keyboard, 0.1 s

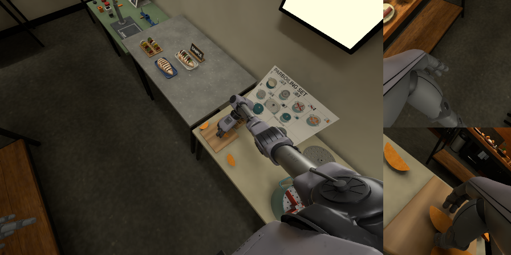R 201 902 364, -7 100 -5, -78 -8 -61, 49, tips 15 15 124, 23 79 125, 5 79 125, -11 40 66, -27 38 59. L -468 487 -63, 40 86 32, 90 -44 6, 96, tips 15 12 123, 26 -105 124, 5 -106 125, -16 -106 122, -40 -102 103. Base. Head -35 66. Camera 933, 0 91 41, 100 0 0

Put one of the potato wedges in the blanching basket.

R> x9 thumb 0 2 0 index 0 -1 0 middle 0 -2 0
